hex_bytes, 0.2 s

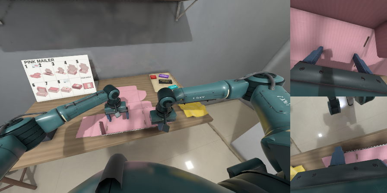R 79 453 274, 0 100 0, -98 0 -17, 0. L -163 500 367, 0 100 1, -98 0 -18, 96. Base. Head -14 41. Camera 515, 0 66 75, 100 0 0

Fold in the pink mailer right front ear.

7FD80181D7FF7F4804FEC800800800800800800200800800800800800
